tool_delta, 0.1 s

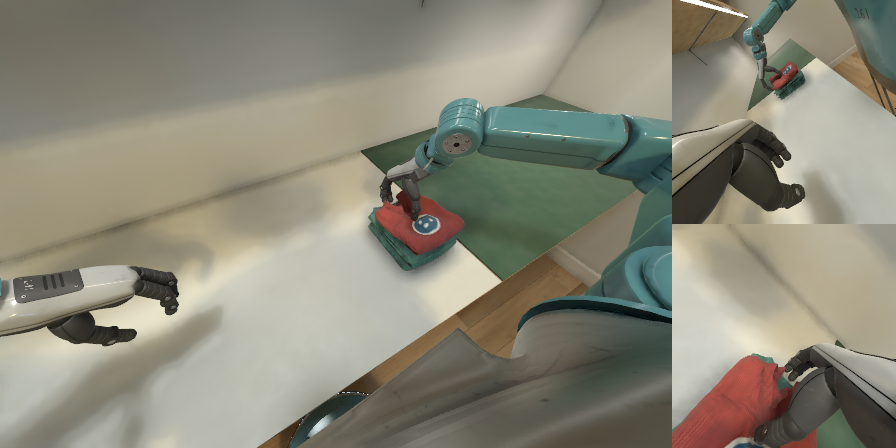R 158 393 384, 13 97 -22, -50 25 83, 80, tips 15 2 125, 21 100 123, 4 94 125. L -263 324 99, 0 100 0, -69 0 -72, 37, tips 15 -21 124, 21 -73 125, 4 -73 125. Base. Head -30 50. Camera 467, 0 77 64, 100 0 0

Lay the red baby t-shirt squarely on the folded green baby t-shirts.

R500503499496500500495t500500500i501492503m500498501 L500500500500500500499t500500500i500500500m500500500 E501500
